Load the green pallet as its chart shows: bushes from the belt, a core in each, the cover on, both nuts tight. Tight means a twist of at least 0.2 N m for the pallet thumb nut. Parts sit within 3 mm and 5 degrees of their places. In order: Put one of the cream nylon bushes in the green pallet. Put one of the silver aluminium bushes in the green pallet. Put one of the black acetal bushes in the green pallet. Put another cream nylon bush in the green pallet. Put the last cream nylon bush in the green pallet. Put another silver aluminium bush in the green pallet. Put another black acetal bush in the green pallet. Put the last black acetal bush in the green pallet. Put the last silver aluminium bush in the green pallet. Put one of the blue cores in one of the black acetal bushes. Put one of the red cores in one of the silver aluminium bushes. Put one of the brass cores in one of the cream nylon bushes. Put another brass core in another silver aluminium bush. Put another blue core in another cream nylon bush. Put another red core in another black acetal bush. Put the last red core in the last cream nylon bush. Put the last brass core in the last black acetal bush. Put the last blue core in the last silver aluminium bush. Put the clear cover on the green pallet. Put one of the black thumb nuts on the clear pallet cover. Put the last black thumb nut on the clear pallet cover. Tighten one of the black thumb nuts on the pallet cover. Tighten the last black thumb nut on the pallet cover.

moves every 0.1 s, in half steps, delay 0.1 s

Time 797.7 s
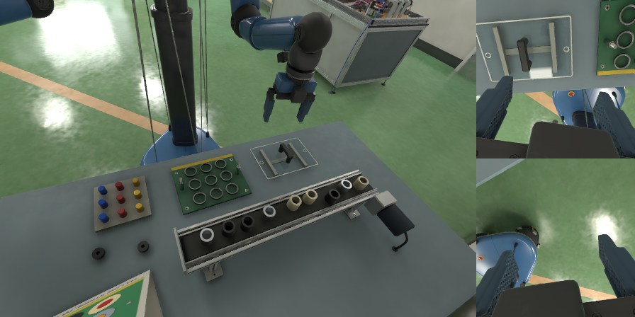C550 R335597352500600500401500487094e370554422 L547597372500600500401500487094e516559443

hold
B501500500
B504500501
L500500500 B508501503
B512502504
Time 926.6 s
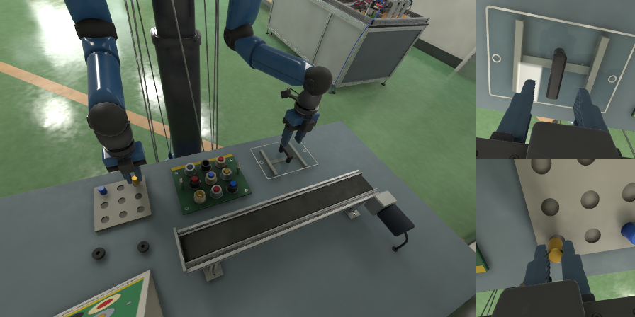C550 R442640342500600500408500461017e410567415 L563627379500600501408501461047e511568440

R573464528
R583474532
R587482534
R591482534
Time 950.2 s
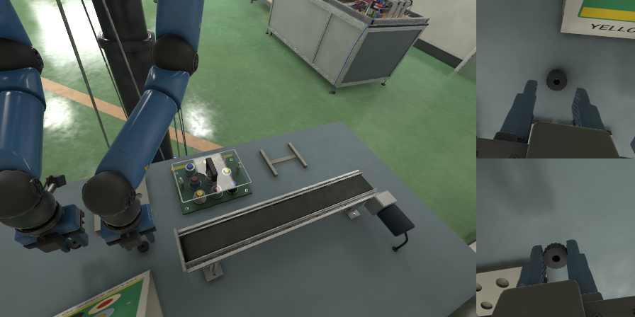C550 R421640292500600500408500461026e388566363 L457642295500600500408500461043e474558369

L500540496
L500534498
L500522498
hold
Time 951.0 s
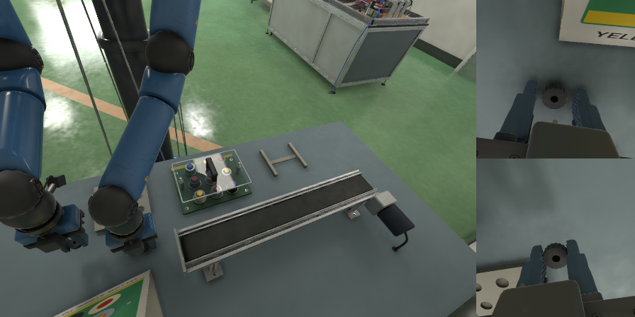C550 R421641292500600500408500461026e388566363 L457650294500600500408500461043e472555364

hold
hold
L502500502
hold
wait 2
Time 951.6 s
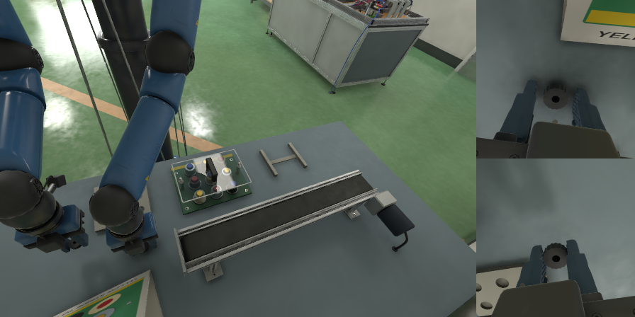C550 R421641292500600500408500461026e388566363 L458650295500600500408500461043e472555364

L500498500500500500460
L500498500500500500460
L500500500500500500460
hold
L500500500500500500466
hold
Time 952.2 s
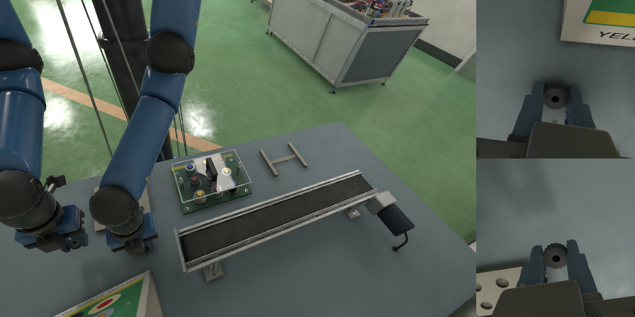C550 R421641292500600500408500461026e388566363 L458650295500600500408500461027e472555364

L500486500
L500462500
L506444508500498500500
L519436522500494500500
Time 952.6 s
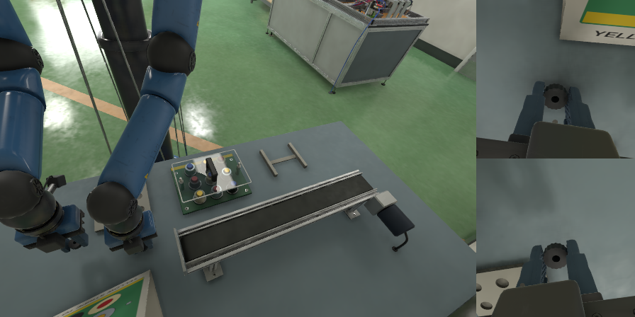C550 R421641292500600500408500461026e388566363 L458643295500600500408500461026e474558369

R510496510500494500500 L537442541500490500500
R529490527500486500500 L554458561502486500500
R547484543500476500500 L566470572502486500500
R559482554500468500500 L570474574502486500500
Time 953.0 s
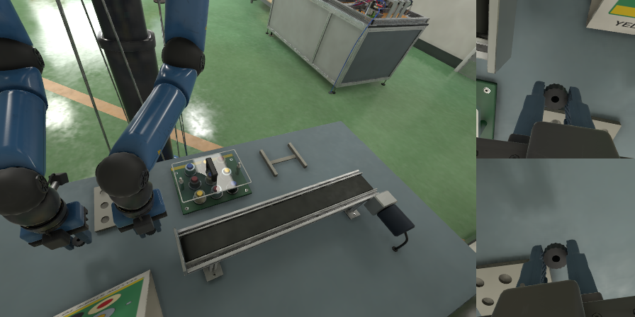C550 R427639297500600500413500451026e388567366 L469632306500600500412500453026e479565385

R566480560500464500500 L570476576500484500500
R568478562500464500500 L570478576500484498500
R566478560500464500500 L570478574502486498500
R566480560502464500500 L570480574502486500500
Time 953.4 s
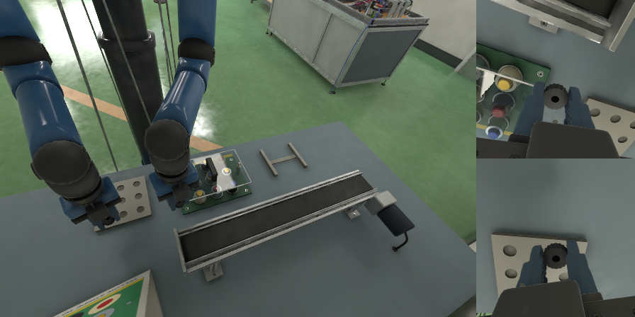C550 R442634311499600499429499429026e389567371 L484627322500600499418500443026e483568403

R568480560502464500500 L572486576502484500500
R568478560500464498500 L572490578502484498500
R568478560500462498500 L572494578502484498500
R568478560502464500500 L572498578500486500500
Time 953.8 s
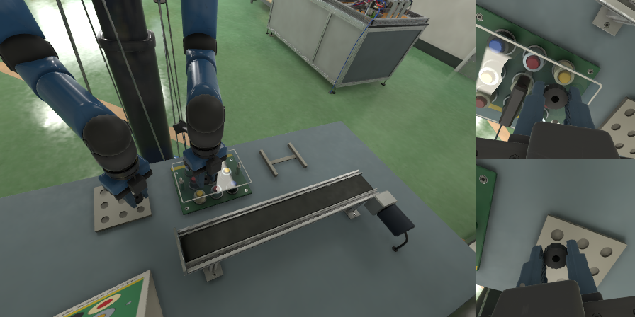C550 R457629324500600499452499412026e393567372 L500624339500600500425500434026e481569417

R568480560502464500500 L572500576500486500500
R568480560500464500500 L572500576502484498500
R559480554500468500500 L562500566502486498500
R547484543502474500500 L547500551500490498500
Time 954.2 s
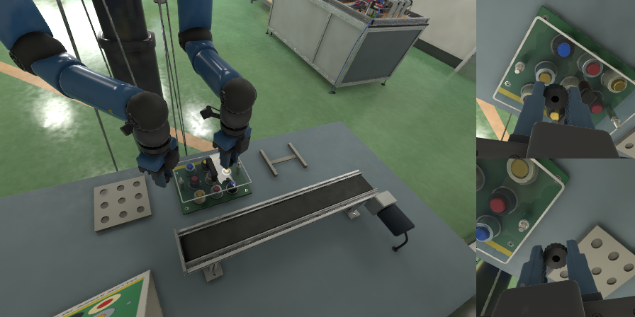C550 R470626336499600499474499403026e400566373 L513624353500600500432500427026e475568424

R529490527502482500500 L529500531
R512496512 L512500514502498498500
hold
hold
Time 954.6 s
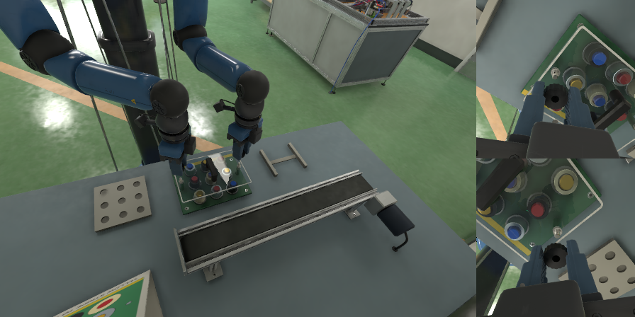C550 R475624341499600500485500401026e402565373 L519624359501600500435501424026e474567425

hold
R500524496500500498500 L500524500500500502500
R500546494 L502546500
R498544496 L502544500
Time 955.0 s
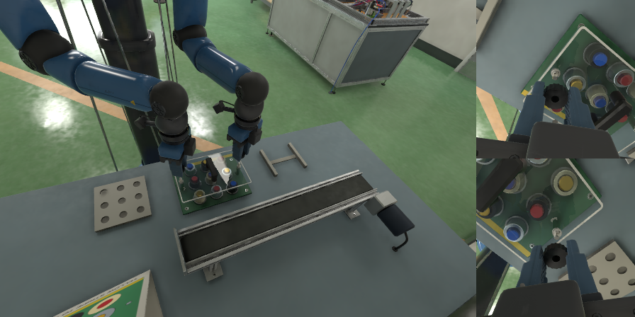C550 R475628340500600500485500401026e402565372 L519628359500600501435500424026e474568424

R500532498 L500532500
R500524500 L500524500
R500516500 L500518500
R500516498
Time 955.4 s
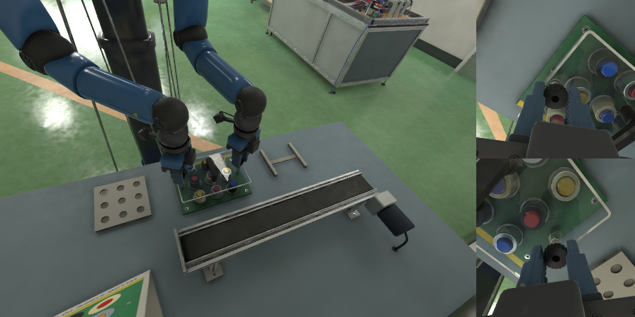C550 R475634340500600500484500401026e403565372 L519635359500600500435500424026e474568424

hold
R500500498
hold
R500500498500508500500 L498504500500506500500
